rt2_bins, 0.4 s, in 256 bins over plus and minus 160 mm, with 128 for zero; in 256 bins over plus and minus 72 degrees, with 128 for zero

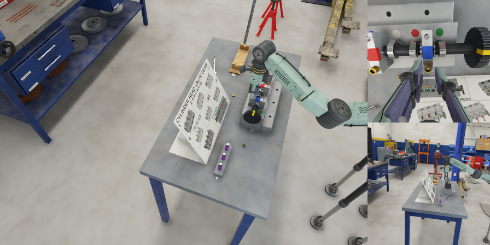R 773 243 187, 0 0 -100, -22 98 -1, 22. Base. Camera 499 1117 1107, 38 -47 -80, -80 -60 -3

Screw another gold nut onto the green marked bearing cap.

0 121 144 146 128 128 158 196 128 128 128
